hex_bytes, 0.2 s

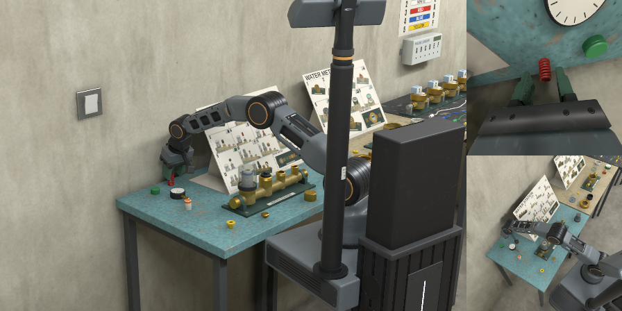R -203 836 2100, -23 93 28, -77 0 -64, 40. Camera 885, 0 35 94, 100 0 0

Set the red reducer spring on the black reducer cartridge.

806807890800800800D23
